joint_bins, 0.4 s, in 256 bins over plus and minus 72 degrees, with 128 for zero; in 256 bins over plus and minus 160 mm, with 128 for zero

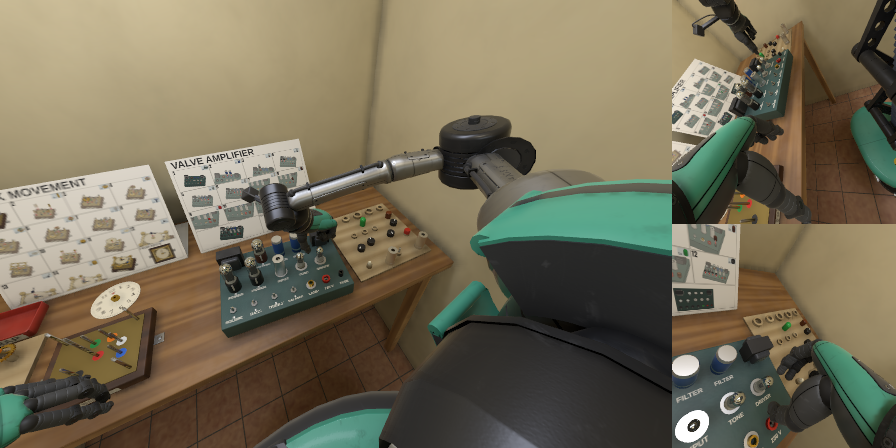R joints 88 52 -103 117 55 -105 137, 421 -247 157, 1 -1 -100, 33 -94 1, 38, tips 15 20 124, 23 73 125, 6 73 125, -10 40 66, -22 39 59. L joints 102 93 -118 128 108 -50 -52, 316 242 162, 0 0 -100, -26 97 0, 96, tips 15 12 123, 21 -106 124, 4 -106 125, -13 -107 122, -28 -104 102. Torso joints 384. Base. Head -37 42. Camera 74 -51 588, 58 -45 -68, -60 -80 1

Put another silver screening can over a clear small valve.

124 166 122 143 110 144 113 101 128 128 128 128 128 128 128 128 128 128 128 128 128 129 129 128 128 128 128 128 128 128 255 128 128 128 128 128 128 128 128 128 128 128 128 128 128 128 129 128 128 128 128 128
